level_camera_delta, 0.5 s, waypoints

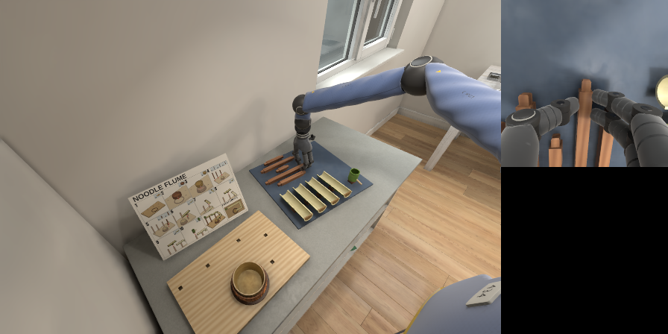R 227 863 899, 6 99 -10, 50 -11 -86, 15, tips 0 -18 176, 15 19 178, -15 19 178. Base. Camera 1678, -5 69 72, 100 7 0

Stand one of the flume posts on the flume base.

R500475500500500500486t500514494i500489496m500489496 B500500500
